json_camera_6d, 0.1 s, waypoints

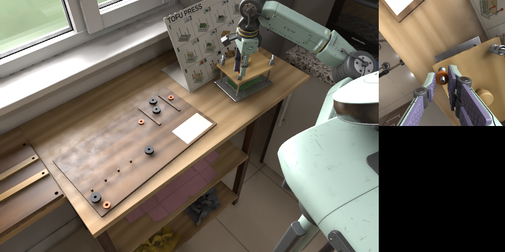R 188 -204 1114, -1 65 76, -15 -75 64, 19. Base. Camera 864, 1 -65 -76
{"arm": {"position": [0.188, -0.204, 1.114], "rotation": [-0.989, 0.108, -0.100, -0.147, -0.752, 0.643], "gripper": 0.019}, "base": [0.000, 0.000, 0.000]}

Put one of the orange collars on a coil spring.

{"arm": {"position": [0.188, -0.204, 1.114], "rotation": [-0.991, 0.095, -0.091, -0.132, -0.755, 0.642], "gripper": 0.032}, "base": [0.000, 0.000, 0.000]}
